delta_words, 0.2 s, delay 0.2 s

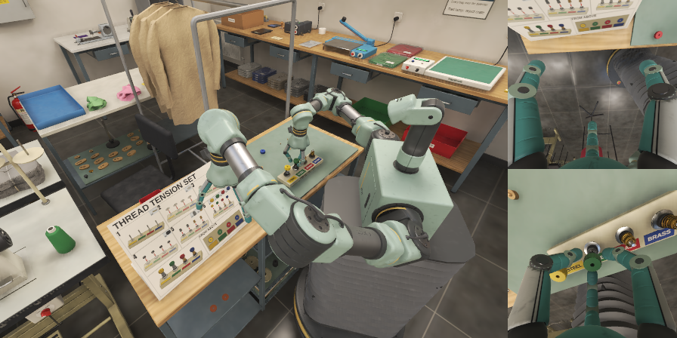R 179 770 937, 0 100 0, 98 0 -19, 35, tips 0 -26 146, 22 13 147, -23 13 146. L -83 539 486, 0 100 0, 33 0 94, 142, tips 0 82 147, 71 -41 147, -71 -41 147. Base. Camera 1664, -2 66 75, 100 3 0

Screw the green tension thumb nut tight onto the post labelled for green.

R down 1 ccw 58 open 1t500500500i500500500m500500500 B500500500
